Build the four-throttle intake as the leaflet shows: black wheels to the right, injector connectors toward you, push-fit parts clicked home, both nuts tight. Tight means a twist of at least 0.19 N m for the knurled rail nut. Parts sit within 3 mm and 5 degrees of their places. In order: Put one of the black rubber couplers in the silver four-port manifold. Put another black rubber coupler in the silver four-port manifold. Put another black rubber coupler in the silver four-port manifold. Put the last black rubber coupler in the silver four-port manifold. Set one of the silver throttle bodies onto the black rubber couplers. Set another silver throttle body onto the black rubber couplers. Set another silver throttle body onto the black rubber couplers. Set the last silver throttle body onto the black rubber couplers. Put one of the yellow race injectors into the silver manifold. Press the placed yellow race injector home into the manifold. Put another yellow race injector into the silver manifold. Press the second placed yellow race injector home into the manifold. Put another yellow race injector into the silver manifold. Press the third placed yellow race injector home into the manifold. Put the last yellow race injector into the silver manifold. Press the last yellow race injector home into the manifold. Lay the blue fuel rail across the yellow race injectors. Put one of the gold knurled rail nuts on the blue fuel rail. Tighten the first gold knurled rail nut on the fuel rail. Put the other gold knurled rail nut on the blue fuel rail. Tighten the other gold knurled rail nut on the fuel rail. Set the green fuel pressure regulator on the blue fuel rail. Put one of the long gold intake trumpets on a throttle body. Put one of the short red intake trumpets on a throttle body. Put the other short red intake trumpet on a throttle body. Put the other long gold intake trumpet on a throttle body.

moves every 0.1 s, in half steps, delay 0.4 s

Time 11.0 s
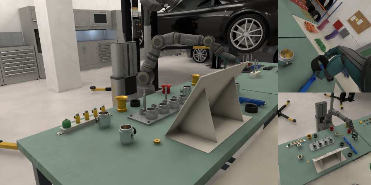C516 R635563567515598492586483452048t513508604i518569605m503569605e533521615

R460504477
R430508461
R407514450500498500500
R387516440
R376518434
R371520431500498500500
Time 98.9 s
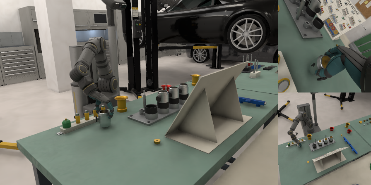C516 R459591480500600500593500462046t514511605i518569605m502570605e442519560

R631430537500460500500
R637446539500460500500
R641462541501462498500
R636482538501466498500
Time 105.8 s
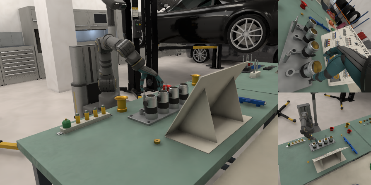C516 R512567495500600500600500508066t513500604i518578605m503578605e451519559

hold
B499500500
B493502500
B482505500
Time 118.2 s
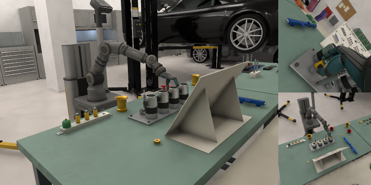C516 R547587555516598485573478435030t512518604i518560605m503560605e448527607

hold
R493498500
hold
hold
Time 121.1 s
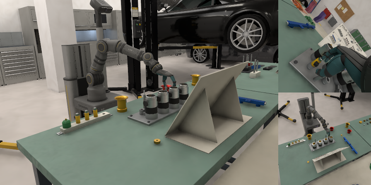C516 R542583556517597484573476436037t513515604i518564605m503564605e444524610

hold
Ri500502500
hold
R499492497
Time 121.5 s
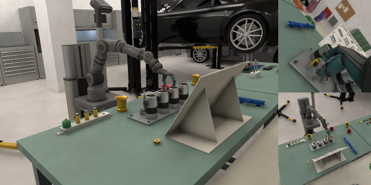C516 R542582556516597484573478436036t513515604i518562605m503564605e444524610

R498474496
R492454493
R481438489500498500500
R464430479
R443432467500496500500
R422438454
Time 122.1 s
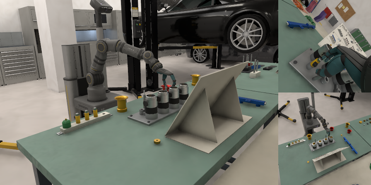C516 R542580556516598484573478435037t513515604i518564605m503564605e444524610

R405450444500496500500
R391458436498494499500
R381468430
R376472427498494499500
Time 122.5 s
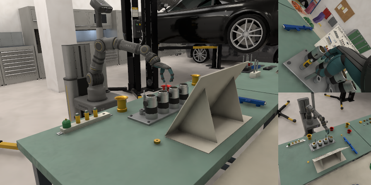C516 R537571553516597485574478436037t513515604i518564605m503564605e439522611

R374478426500494500500
R371484427501492498500
R371494427501492498500
R372502425499492497500
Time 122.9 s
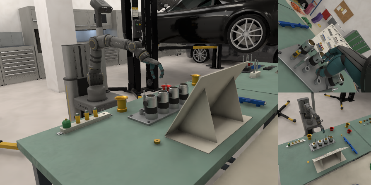C516 R522563544517597485575477438037t513515604i518564605m503564605e430519613

R372512425
R374522426498494499500
R376534427498494499500
R377542428500492500500e459514455
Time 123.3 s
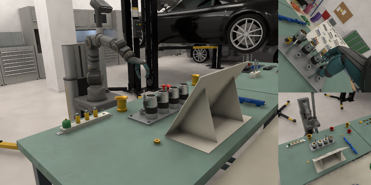C516 R501561533518597485577477441037t513515604i518564605m503564605e424517615

R377550428500492500500e452520447
R378554431
R378556431499494497500
R382556433
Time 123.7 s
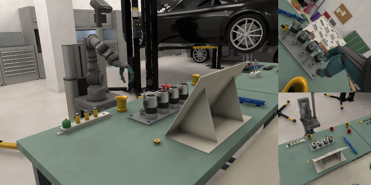C516 R482563521520597485579475444037t513515604i518564605m503564605e420518612

R388556434498496499500
R400558441500496500500
R421558453
R445552468500498500500
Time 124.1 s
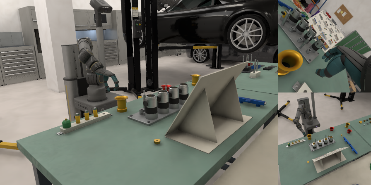C516 R465570512521597486581475447037t513515604i518564605m503564605e412521604

R469536482
hold
hold
hold
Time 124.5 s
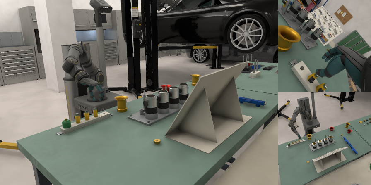C516 R446580501522597486582474449037t513515604i518564605m503564605e405528595

hold
hold
hold
hold
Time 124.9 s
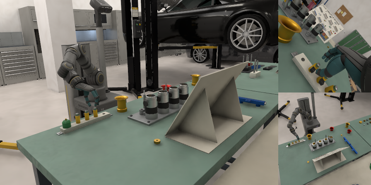C516 R442585499522597486582474449037t513515604i518564605m503564605e403530592

R502500501
hold
R503500499
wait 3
R502508501500502500500
R503518502500504500500
R503534502
R503546502t500503500i500497500m501497500
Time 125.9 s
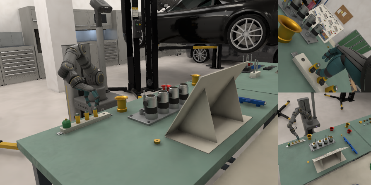C516 R442585499522597486582474449037t513515604i518564605m503564605e403530592

R502544501t500505500i500495500m501495500
R500532500
Rt500504500i500495500m500495500
Rt500504500i500495500m500495500
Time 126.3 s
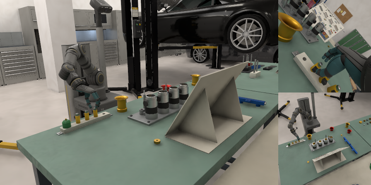C516 R443588499522597486581474448037t513515604i518564605m503564605e403530592

Rt500499500i500499500m500499500
Rt500504499i500498499m500499499
R501502498t500508499i500496499m500498499
Rt501511498i500494499m500497499
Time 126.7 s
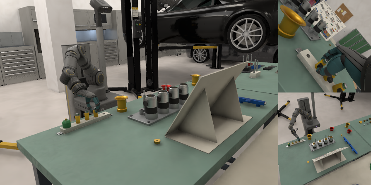C516 R443593499522597486581474448028t513519604i518559605m504559606e402532591

hold
Rt500511498i499493499m500495499
hold
Ri499493498
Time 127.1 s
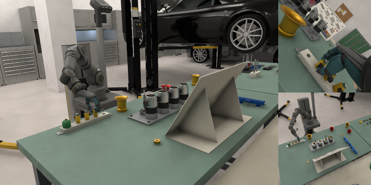C516 R443593499522597486581474448026t513519604i518558605m504558605e402532591

R501498498
R503482499
R503464502
R514446513
R526438527500502500500
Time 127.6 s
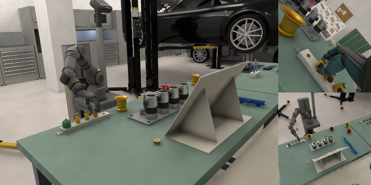C516 R443593499522597486581474448025t513520604i517557606m503558605e402532591

R544432547500504500500
R561428566500506500500
R573428577500506500500
R581434580500506500500
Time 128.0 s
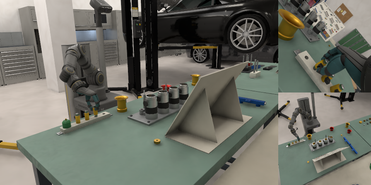C516 R443589499522597486581474448025t513519605i517557605m503557605e403530592

R587444577500506500500
R595456572500506500500
R604470563502508501500
R613482557
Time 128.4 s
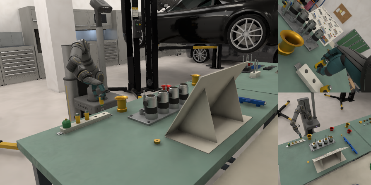C516 R451578508521597485580474446025t513519605i517557605m503557605e409523602

R621494550501508498500
R628504547501508498500
R634514541500508500500
R638520537500508500500
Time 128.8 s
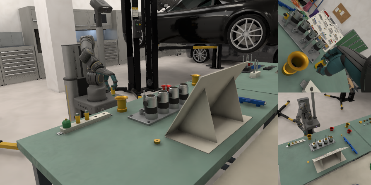C516 R466570520521597484578474443025t513519605i517557605m503557605e417517614

R641522536498508499500
R644524536499508497500
R644524536499508497500
R642526535499508497500
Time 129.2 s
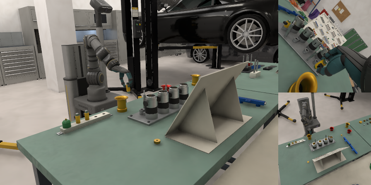C516 R485570527520597484575475439025t513519605i517557605m503557605e421517617

R634526532498508499500
R619530530
R591534523498506499500
R564538514
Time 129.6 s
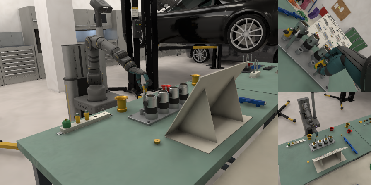C516 R507574533519597484572475436025t513519605i517557605m503557605e426518612

R535528507
hold
hold
R500502500
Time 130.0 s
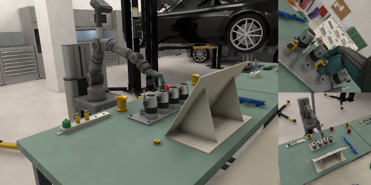C516 R527579538518597483570475433025t513519605i517557605m503557605e438522608

hold
hold
hold
R499504497500496504500
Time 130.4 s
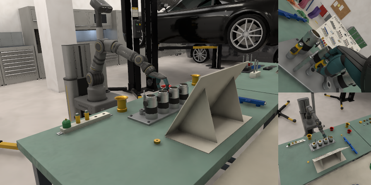C516 R531583539519597482569474433025t513519605i517557605m503557605e442524608

R499508497502490508500
R499512497
R498512499
R498512499
R500512500500498500500t502512497i500495499
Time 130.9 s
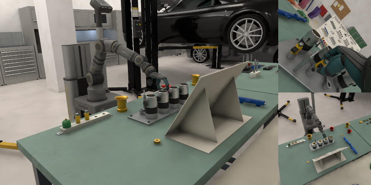C516 R531583539518597482569474433025t513519605i517557605m503557605e442524608

R498512499
R498512499
R498512499
R500514500
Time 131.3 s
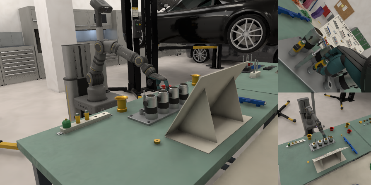C516 R531585539516597483573477435025t513519605i517557605m503557605e442524606

hold
hold
hold
Rt500511497
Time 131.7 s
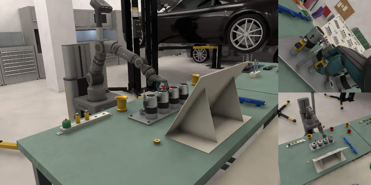C516 R531587539516597483573477436025t514520604i518557605m503557605e442525606

hold
Rt500506499i500496499m500498499
Rt500501500i500499500m500499500
R498498499t500499500i500501500m500501500
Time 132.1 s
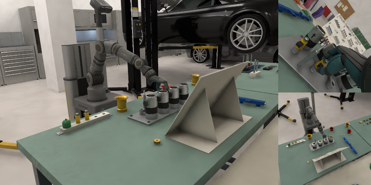C516 R531588539516597483573477436025t514520604i518558605m503557605e442525606

Rt500499500i500502500m500502500
R498494499t500498500i500502500m500502500
R500484500t500498500i500503500m500503500
R498474499t500496500i500504500m500505500
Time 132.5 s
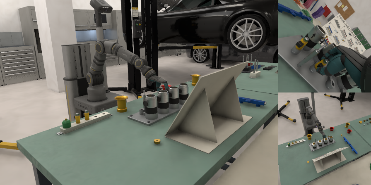C516 R531588539516597483573477436027t513519604i518558605m503558606e442525606

R495466501t500497500i500504500
R486466504
R475474506
R470486508
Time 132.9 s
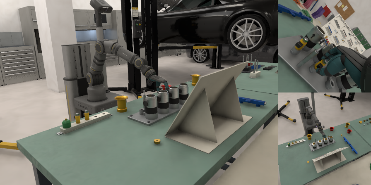C516 R531587539516597483573477436031t513517604i518561605m503561606e442525606

R476494505
hold
hold
hold
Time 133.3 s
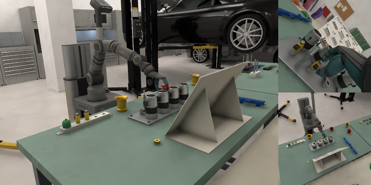C516 R529582539516597483573477436037t513515604i518564605m503565606e440523607

hold
hold
hold
hold
R498500499
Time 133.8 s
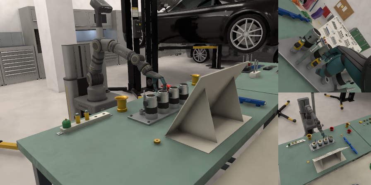C516 R526582540516597483573477436037t513515604i518564605m503565606e438522608

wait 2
R508500498501512498500
R517500494499524497500
R527500493499534495500
R527500493498536496500
R522508494498526496500
R511522497
R504530498
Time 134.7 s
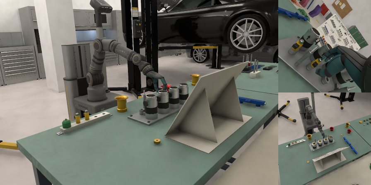C516 R528582539516597483568477431037t513515604i518564605m503565606e439522609

R501536498
R500526500
R500516500
hold
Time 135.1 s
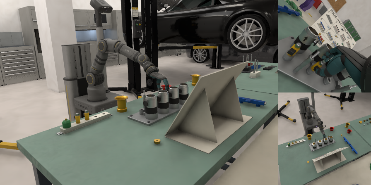C516 R531584539515597480558475422037t513515604i518564605m503565606e446524612

Rt500504500i500497500m500496500
Rt500506500i500495500m500494500
Ri500494500
Rt499505500i500494500m500494500
